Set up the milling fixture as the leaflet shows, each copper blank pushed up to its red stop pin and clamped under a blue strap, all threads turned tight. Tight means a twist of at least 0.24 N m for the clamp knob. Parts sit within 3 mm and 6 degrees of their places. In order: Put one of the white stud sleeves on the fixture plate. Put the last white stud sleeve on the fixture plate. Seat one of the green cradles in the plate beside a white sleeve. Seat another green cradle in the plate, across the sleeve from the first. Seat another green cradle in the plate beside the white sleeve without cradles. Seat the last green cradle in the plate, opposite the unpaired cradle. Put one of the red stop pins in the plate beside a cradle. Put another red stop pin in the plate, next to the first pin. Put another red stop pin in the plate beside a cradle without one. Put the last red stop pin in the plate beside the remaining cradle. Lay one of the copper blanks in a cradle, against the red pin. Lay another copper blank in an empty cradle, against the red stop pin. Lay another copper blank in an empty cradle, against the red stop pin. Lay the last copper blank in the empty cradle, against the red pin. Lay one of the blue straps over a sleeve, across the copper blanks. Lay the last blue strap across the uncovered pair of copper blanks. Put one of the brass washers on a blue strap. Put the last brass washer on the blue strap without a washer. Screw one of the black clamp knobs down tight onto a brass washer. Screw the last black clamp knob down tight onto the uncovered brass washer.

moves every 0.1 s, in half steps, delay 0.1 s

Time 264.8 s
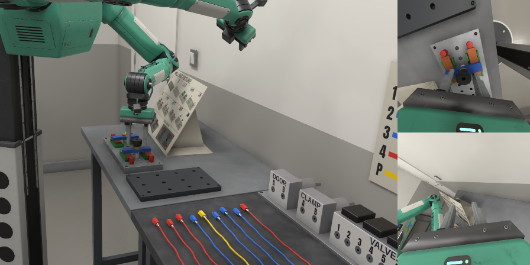C517 R535525583511549587578550462040e464486470 L458618601500600500400500495047e471558692

L496500500500392500500
L497500499500392500500
L498500501501392497500e446538497
L498498501501392497500
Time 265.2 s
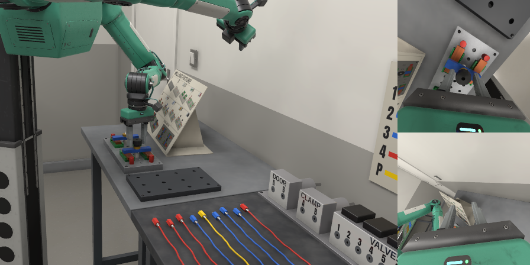C517 R535525583511549587578550462040e464486470 L458618601500600501444500417047e456570693

L497498499499392498500
L497500499499406498478
L498500501500484500500e497504497
L498498501500566500500
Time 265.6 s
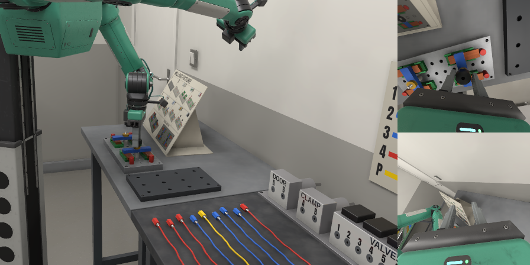C517 R535525583511549587578550462040e464486470 L458618601500600501495501400034e447575692

L499498498500604500500
L499498498498610501500
L499498498498610501500e566452502
L499498498500610500500
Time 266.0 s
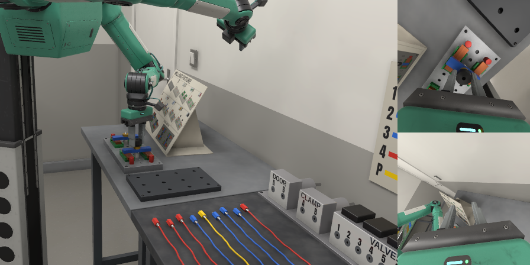C517 R535525583511549587578550462040e464486470 L458618601501600500425501434034e460567693

L497498499501610502500
L497498499501610502500
L497498499501612502500
L497498499501612502500e557450486
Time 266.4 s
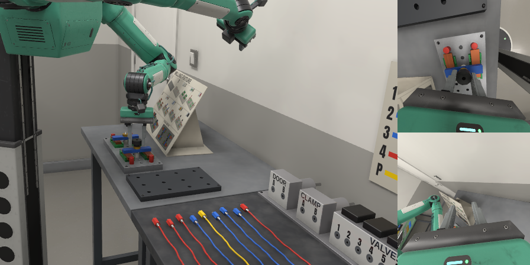C517 R536525583511549587578550462040e464486470 L458618601501600500400501500034e469560692

L497500499501610502500
L497500499502608504500
L497498499502608504500
L497498499501610502500
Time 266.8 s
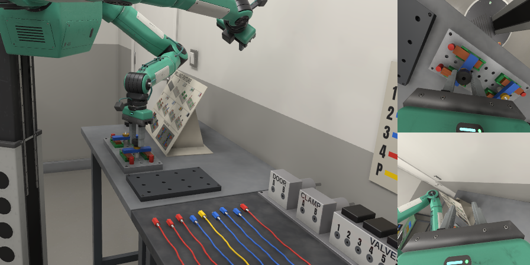C517 R535525583511549587578550462040e464486470 L458618601501600499441501581034e482547688

L497498499503610501500e549444468
L498498501503608501500
L498498501503608501500
L498498501503610501500
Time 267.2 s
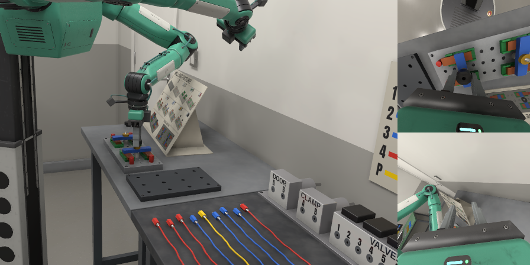C517 R535525583511549587578550462040e464486470 L458618601500600499510501600034e490538684

L498498501503610501500
L498498501503608501500
L498498501502608499500
L499498503502608499500
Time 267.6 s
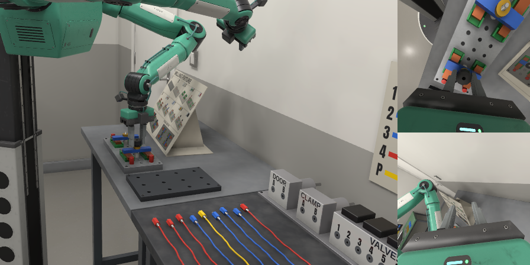C517 R535525583511549587578550462040e464486470 L457618600500600500586500551034e499524673

L501498502500608500500
L501498502500600500500
L501498502502562499500
L501498502502522499500
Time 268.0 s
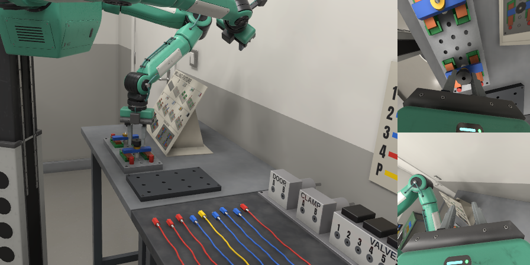C517 R535525583511549587578550462040e464486470 L457618600500600500599500486034e503513663

hold
hold
L498498501500500500500
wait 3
L498498501500500500500
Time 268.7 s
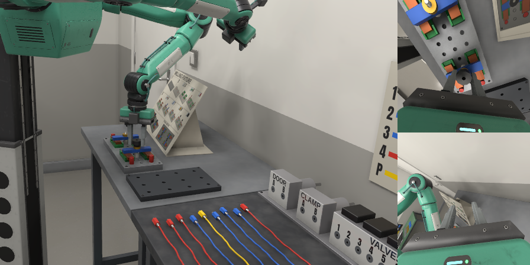C517 R535525583511549587578550462040e464486470 L457618600500600500599500483034e503513662

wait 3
L498498501500492500512
L499498503500452500500
L499498503500412500500
L499500503502394499500
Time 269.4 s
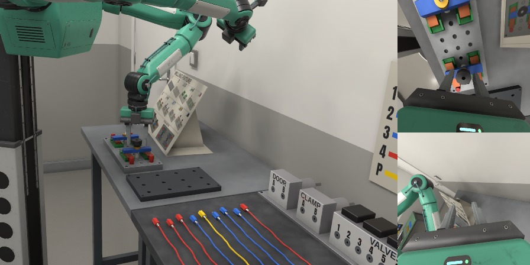C517 R535525583511549587578550462040e464486470 L458618600500600500600500508046e503515665

L499500503502392499500
L498500501499392498500
L497500499499392498500
L496500500499392498500
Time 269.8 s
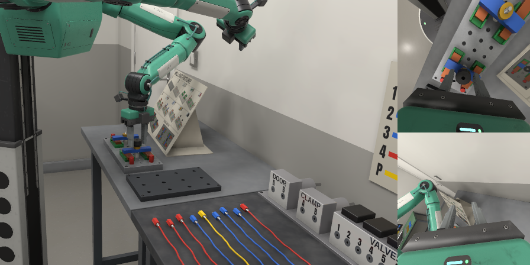C517 R535525583511549587578550462040e464486470 L458618600500600500553500585046e495530678

L496498502501392497500
L496498502502392499500
L498500501500392500500
L497500499499392498500
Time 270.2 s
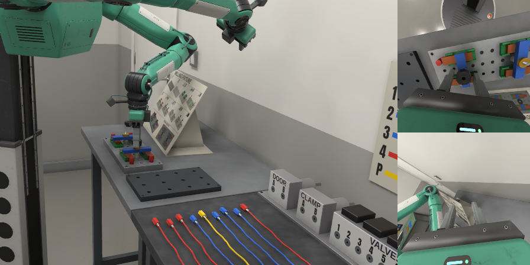C517 R535525583511549587578550462040e464486470 L458618601500600500473500596046e487542686

L498500501501390497500
L497500499501392497500
L497500499499392498500
L498498501499392498500
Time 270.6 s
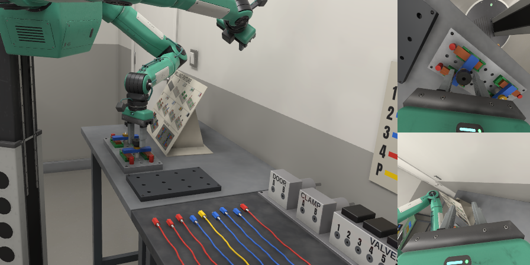C517 R535525583511549587578550462040e464486470 L458618600500600500411500545046e477553690

L498498501500392500500e455540513
L497500499500392500500
L497500499501392497500
L496500500501392497500
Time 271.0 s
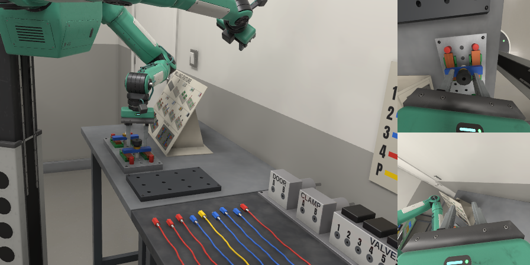C517 R535525583511549587578550462040e464486470 L458618601500600500403500475046e469560693

L497498499499392498500e449540503
L498498501500392500500
L498498501500392500500
L497500499501392497500
